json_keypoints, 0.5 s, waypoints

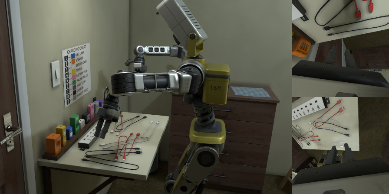R 380 -311 210, -10 34 -93, 0 -94 -34, 26. L 415 286 121, 18 53 -83, -87 47 11, 29. Base. Camera -22 1434 672, 19 -94 -29, -98 -21 3
{"right": {"points": [391.9, -351.9, 322.4, 379.5, -289.4, 218.1, 379.6, -332.5, 202.3]}, "left": {"points": [394.3, 222.8, 220.6, 393.8, 297.8, 123.7, 436.8, 274.6, 118.1]}, "base": [0.0, 0.0, 0.000]}

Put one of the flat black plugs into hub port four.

{"right": {"points": [392.0, -351.7, 322.4, 379.5, -289.2, 218.2, 379.6, -332.4, 202.4]}, "left": {"points": [353.7, 243.9, 185.6, 410.8, 305.2, 96.2, 433.1, 261.3, 93.9]}}
